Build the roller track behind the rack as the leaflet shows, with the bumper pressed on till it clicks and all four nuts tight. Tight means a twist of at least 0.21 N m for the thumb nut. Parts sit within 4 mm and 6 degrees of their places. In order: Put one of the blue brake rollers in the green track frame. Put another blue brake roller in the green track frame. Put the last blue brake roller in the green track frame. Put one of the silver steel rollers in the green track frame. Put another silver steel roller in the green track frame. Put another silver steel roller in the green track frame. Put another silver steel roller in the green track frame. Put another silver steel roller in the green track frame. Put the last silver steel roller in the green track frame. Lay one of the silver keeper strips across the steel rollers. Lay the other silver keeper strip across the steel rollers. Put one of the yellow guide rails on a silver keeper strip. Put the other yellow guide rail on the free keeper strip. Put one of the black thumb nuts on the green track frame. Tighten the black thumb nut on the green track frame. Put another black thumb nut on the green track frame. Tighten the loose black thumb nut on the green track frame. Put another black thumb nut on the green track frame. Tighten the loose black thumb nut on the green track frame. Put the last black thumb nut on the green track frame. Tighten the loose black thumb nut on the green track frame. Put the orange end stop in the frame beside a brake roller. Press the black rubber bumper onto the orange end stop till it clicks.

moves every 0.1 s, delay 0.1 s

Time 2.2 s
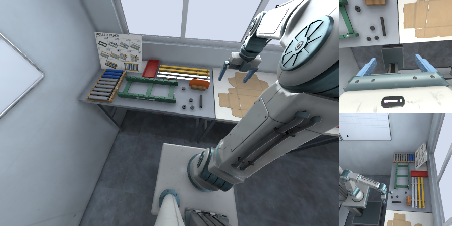C559 R580604358500600499599500485110e550521279

hold
B500500502
B500500508
B501500517
B502500526
B502500534
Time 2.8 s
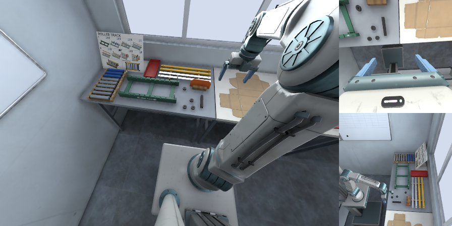C559 R580604358500600499599500485110e550521279

R499500500 B502500542
B502500549
B503500555
B503500561
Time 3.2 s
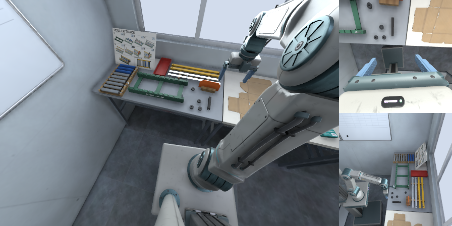C559 R579604358500600499599500485110e550521279

R500500501 B504500567
B504500573
R499500500 B504500577
B504500581
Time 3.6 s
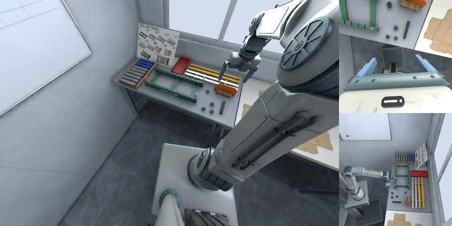C559 R579604358500600499599500485110e550521279

B505500584
B505500586
R500500501 B505500588
B504500588
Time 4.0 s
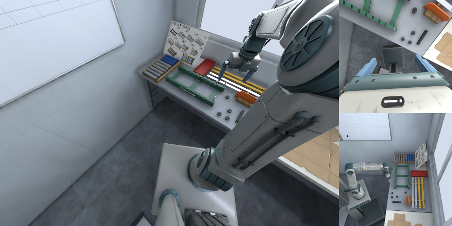C559 R579604358500600499599500485110e550521279

B504500588
B505500586
B505500585
B505500582
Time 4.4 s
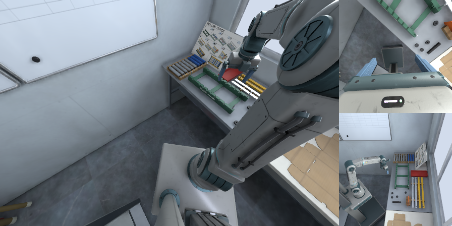C559 R579604359500600499599500485110e550521279

B504500578
B504500573
B504500569
B504500563
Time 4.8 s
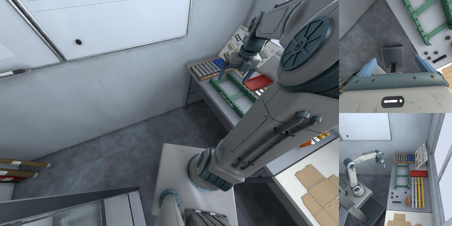C559 R579604359500600499599500485110e550521279

B503500556
R501500499 B502500548
B502500541
B502500534
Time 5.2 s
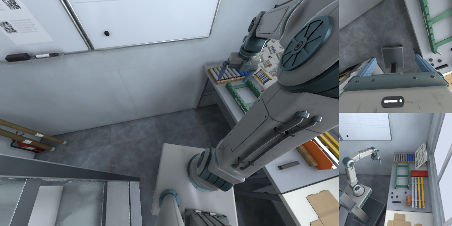C559 R579604358500600499599500485110e550521279

B502500526
B501500517
R501500500 B501500508
B504500502
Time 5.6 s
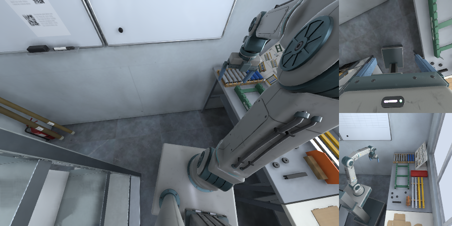C559 R579604358500600499599500485110e550521279

R501500500 B514500500
B527500500
B541500501
B551500502
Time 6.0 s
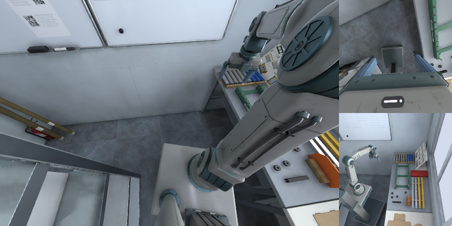C558 R580604359500600499599500485110e550521280

B559500502
B564500502
B566500502
B563500502
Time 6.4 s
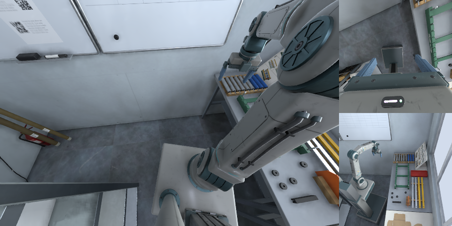C559 R580604358500600499599500485110e550521279

B557501502
B549501501
B539500500
B526500498
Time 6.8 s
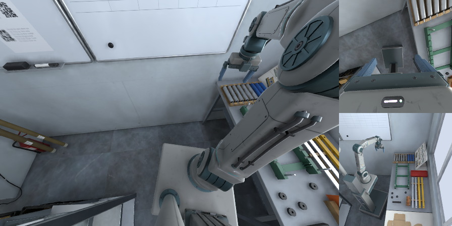C559 R580604358500600499599500485110e550521279

B511500499
B502500497
B500500489
B503500479
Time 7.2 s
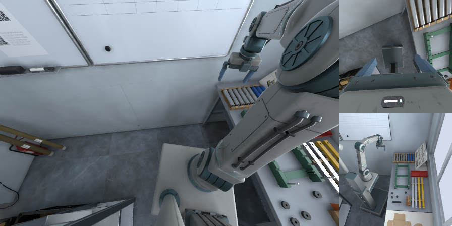C559 R580604358500600499599500485110e550521279

R501501501 B505500470
R501500500 B506500463
B506500456
B508500449
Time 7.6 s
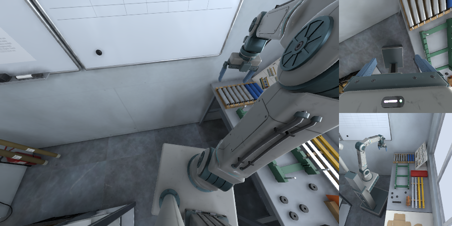C559 R580604358500600499599500485110e550521279

R501500500 B509500443
B510500437
B511500432
B512499426
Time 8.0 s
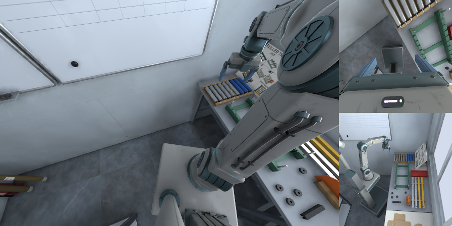C559 R580604358500600499599500485110e550521279

R501500500 B513499421
B513499418
B513499416
R500500500 B514499414
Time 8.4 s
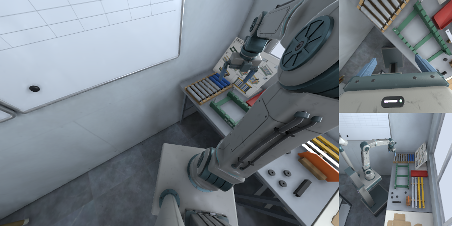C559 R580604358500600499599500485110e551521279

B514499412
B514499412
B514499412
B514499413
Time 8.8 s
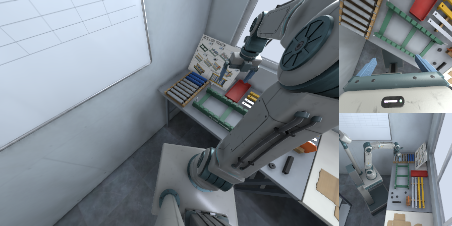C559 R580604358500600499599500485110e550521279

B513499415
B513499419
B512499423
B512499428
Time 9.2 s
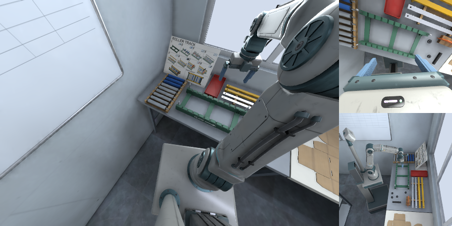C559 R580604358500600499599500485110e551521279

B511499433
B510499439
B508499445
R499500500 B507499452
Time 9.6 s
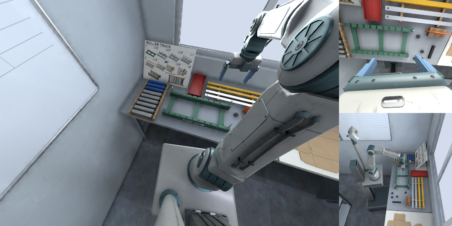C559 R580604358500600499599500485110e551521279

B507499460
B506499468
B504500476
B502500484
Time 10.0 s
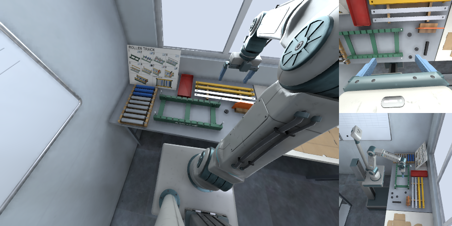C559 R580604358500600499599500485110e550521279

R499499499
hold
R499500500
hold
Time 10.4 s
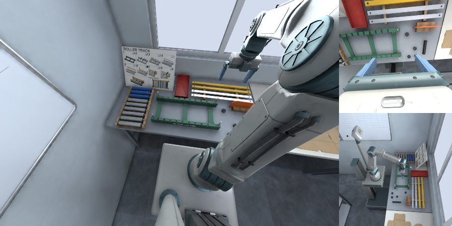C559 R580604358500600499599500485110e550521279

hold
R492503502500497500500
R482507505500494500492
R468511508500490500500
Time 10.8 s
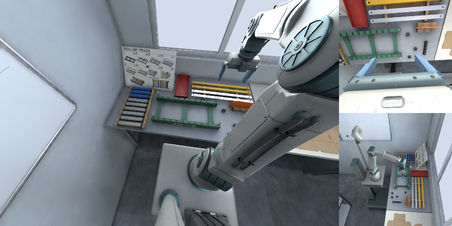C559 R577605359500600499599500488110e550521279

R457515511500486500493
R448519513500483500500
R443521515500482500493
R442522516500481501500
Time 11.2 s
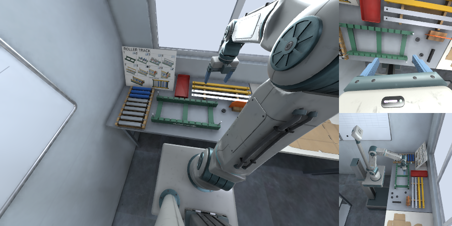C559 R559612364500600499600500509088e548521282

R442521516500481501493
R442521515501481501500
R441521515501481500493
R441521515500481500500
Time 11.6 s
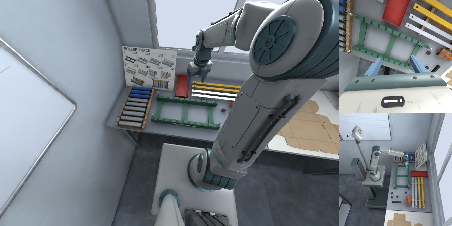C559 R538620370500600499595501532081e546524291

R441521515500481500494
R442522515500481501500
R442521515501481501493
R442521516501481501500
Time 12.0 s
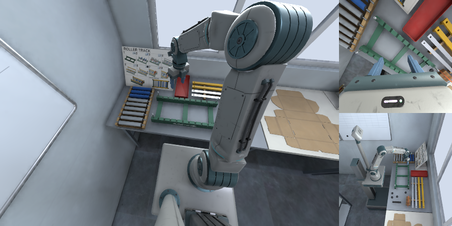C559 R511630377500600499580501560061e542529304

R441521515500481501493
R442521515500481500500
R442521515501481500493
R442521515501481501500
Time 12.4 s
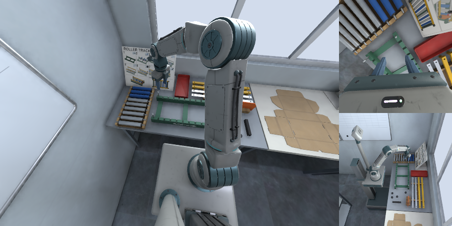C559 R486639384500600498560501580047e533539318

R442521515500481501493
R442521516500481500500
R442522515501482500495
R446524514501483501500
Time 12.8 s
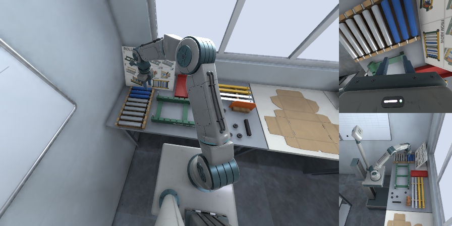C559 R465647390500600498539502592040e520553331

R453525512501484501497
R465528510501488501500
R475530507501492500500
R486531505501495500500
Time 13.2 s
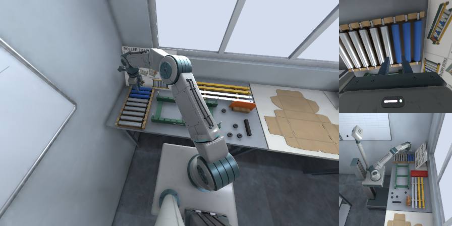C559 R445657395500600499518501598032e506571337

R493530503
R497524501500499501500
R499515501
R500507500
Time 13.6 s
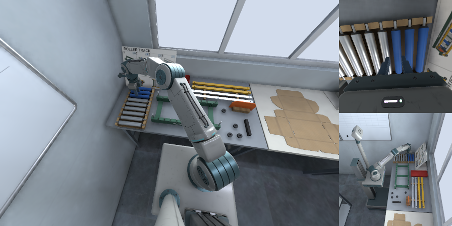C559 R441670396500600499513501599032e501580340

R501502500
hold
hold
hold
hold
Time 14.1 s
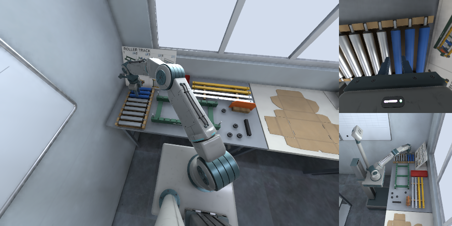C559 R441671396500600499513501599032e501581340

R501507502
R503515504501500499500
R503520504
R501519502
R501517501
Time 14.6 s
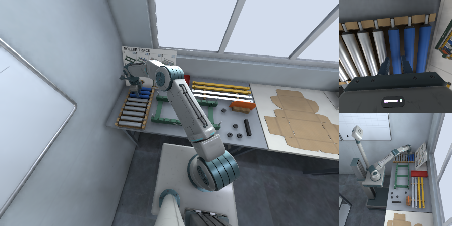C559 R442676397500600500513500599032e500584341

R501513501
R501507500
R500502500500500500468
hold
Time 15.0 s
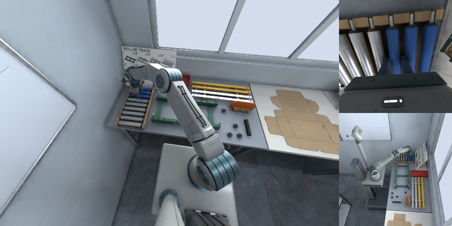C559 R442682398500600500513500599032e500587342

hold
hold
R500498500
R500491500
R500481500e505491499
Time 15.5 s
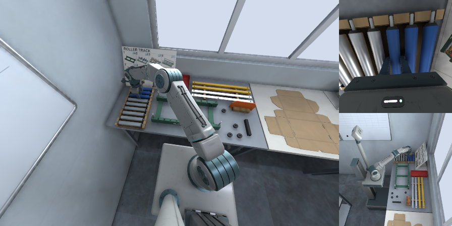C559 R442682398500600500513500599027e500587342

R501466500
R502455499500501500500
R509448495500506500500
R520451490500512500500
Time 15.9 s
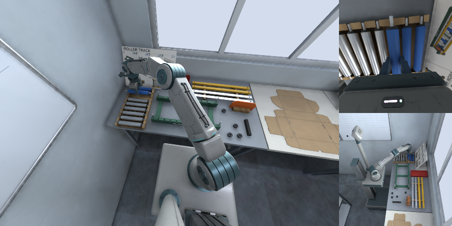C559 R442670398500600500514500599027e502581340

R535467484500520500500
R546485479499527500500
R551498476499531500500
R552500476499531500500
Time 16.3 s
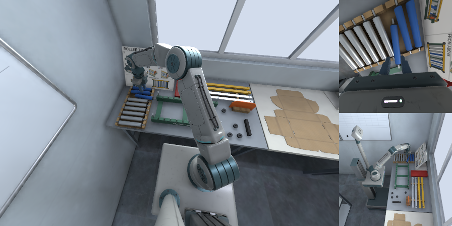C559 R457655390500600500545500589028e512562334

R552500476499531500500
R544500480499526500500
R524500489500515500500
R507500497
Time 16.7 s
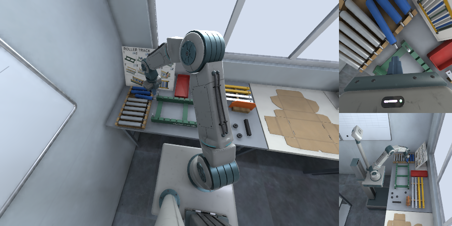C559 R476655381500600500576500565000e522547326

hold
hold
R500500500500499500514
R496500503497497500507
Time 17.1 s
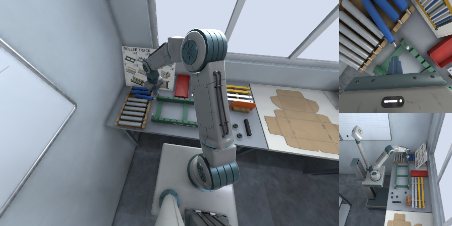C559 R477655381500600500577500564003e523546325

R491500506493494500497
R485501511490490500500
R481501513487487501507
R480501514486485502500
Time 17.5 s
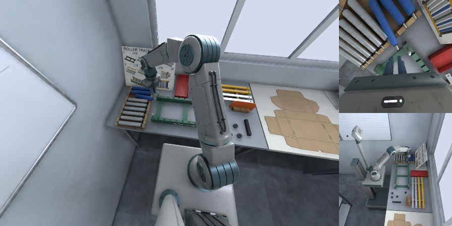C559 R472655384500599489570507571018e522552330

R480500514486485502507
R479500514486485503500
R479501514486486504505
R482505513487488504500
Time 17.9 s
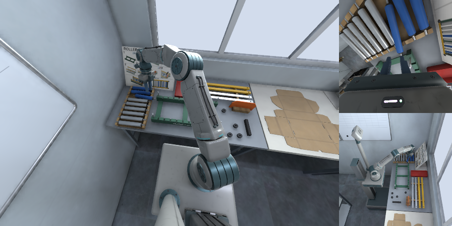C559 R465655390501596472555523580025e516570341

R485510511489490504500
R490515507492493503500
R494518505496496502500
R497519503498498501500
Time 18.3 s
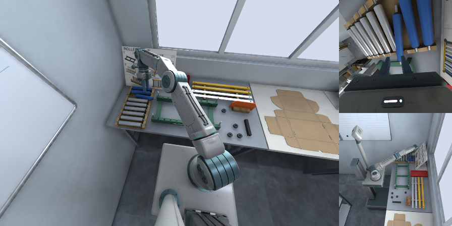C559 R459660394501590456540540582030e506594347

R499520502
R500518501
R500513501
R500507500
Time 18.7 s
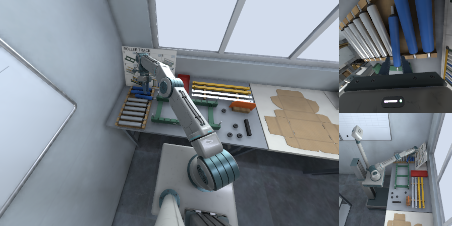C559 R458667395501589455539542582030e503603347

hold
hold
hold
R500505498500500500504
